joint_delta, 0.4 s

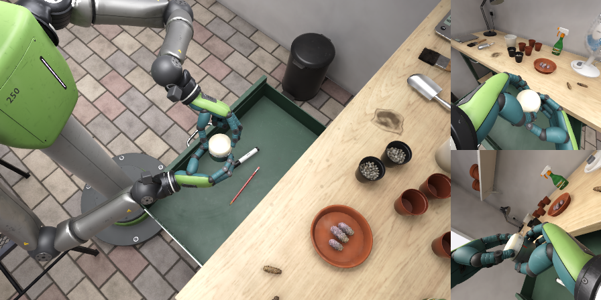R joints 17 19 -36 108 1 -17 117, 561 33 303, 30 95 9, 95 -30 0, 55, tips 15 11 124, 21 81 125, 4 81 125, -12 73 122, -28 75 109. L joints 58 35 -55 121 31 -83 105, 560 44 340, 27 -58 -77, -91 -41 -1, 54, tips 15 -12 124, 24 -80 125, 7 -82 126, -10 -43 56, -22 -42 51. Camera 685 -278 1124, -12 36 -92, 95 30 -1

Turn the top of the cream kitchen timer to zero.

R452439540514438470482485t502536491i499479496m500486497r500500500l500500500 L505467488509442411568485t504463491i497519497m500518495r500500499l501501501
